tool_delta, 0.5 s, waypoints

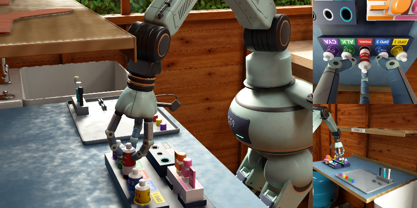R -65 411 896, -18 98 -4, -20 -8 -98, 25, tips 0 -21 146, 17 10 146, -18 10 145. Base. Camera 512, 0 32 95, 100 1 0

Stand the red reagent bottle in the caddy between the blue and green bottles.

R502499512500500500486t500510496i487493493m511492495 B500500500
